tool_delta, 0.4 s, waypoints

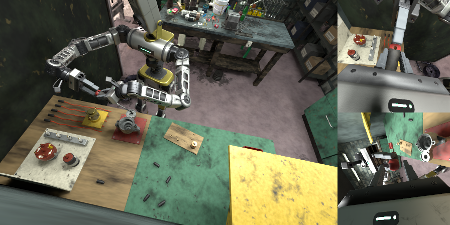R -315 627 520, 87 41 -28, -41 91 6, 50. L -282 636 510, -85 49 21, 28 6 96, 32. Base. Camera 996, 7 83 55, 100 -9 0

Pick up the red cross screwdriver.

R500499561502501500500 L500500500500500500490 B500500500
